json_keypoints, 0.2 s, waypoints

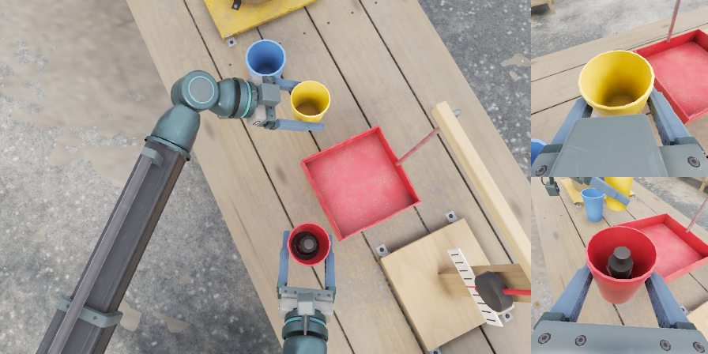R 738 -114 166, 86 23 -45, 26 -97 0, 62. L 978 -48 158, 38 -79 -48, -90 -43 0, 63. Camera 654 -69 939, 21 8 -97, 34 -94 0
{"right": {"points": [634.4, -141.9, 220.0, 727.7, -75.1, 166.2, 748.6, -153.9, 166.4]}, "left": {"points": [933.4, 47.1, 215.9, 941.0, -65.8, 158.4, 1015.9, -30.5, 158.5]}}

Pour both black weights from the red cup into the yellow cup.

{"right": {"points": [635.1, -141.3, 226.8, 728.8, -78.3, 172.1, 747.8, -149.7, 172.2]}, "left": {"points": [933.6, 46.2, 222.7, 944.2, -64.7, 164.3, 1012.4, -32.5, 164.4]}}
